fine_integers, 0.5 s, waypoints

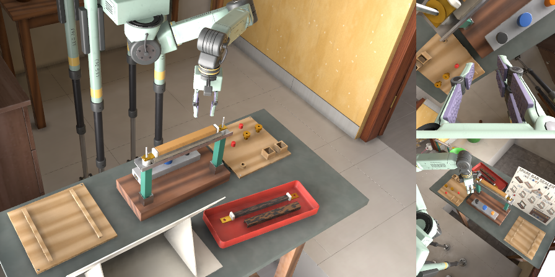R 587 26 226, 1 0 -100, -56 -83 0, 38. Base. Camera 1525 -690 1166, -58 46 -67, 55 83 10
58737,2591,22570,-30005,9252,-75,3810,0,0,0

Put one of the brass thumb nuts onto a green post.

57059,19365,10955,-31377,-366,-4,3811,-7,6,0
